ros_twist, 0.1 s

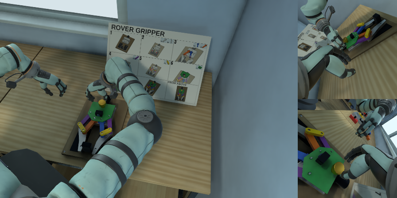R 474 91 71, -1 -1 -100, -44 90 -1, 37, tips 6 13 104, 18 62 105, 4 63 105. L 379 217 106, 0 0 -100, -65 76 0, 24, tips 12 -21 104, 18 -58 105, 3 -57 105. Base. Camera 132 -391 785, 52 35 -78, 60 -80 4

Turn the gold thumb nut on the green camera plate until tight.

right_twist: {linear: {x: -0.009, y: -0.097, z: 0.007}, angular: {x: 0.00, y: 0.00, z: 0.00}}
right_gripper: {position: 0.035}
right_thumb: {thumb_x: 0.000, thumb_y: 0.000, thumb_z: 0.000}
right_index: {index_x: 0.000, index_y: 0.000, index_z: 0.000}
right_middle: {middle_x: 0.000, middle_y: 0.000, middle_z: 0.000}
left_twist: {linear: {x: 0.006, y: -0.004, z: -0.002}, angular: {x: 0.00, y: 0.00, z: 0.00}}
left_gripper: {position: 0.024}
left_thumb: {thumb_x: 0.000, thumb_y: 0.000, thumb_z: 0.000}
left_index: {index_x: 0.000, index_y: 0.000, index_z: 0.000}
left_middle: {middle_x: 0.000, middle_y: 0.000, middle_z: 0.000}
cmd_vel: {linear: {x: 0.000, y: 0.000}, angular: {z: 0.00}}
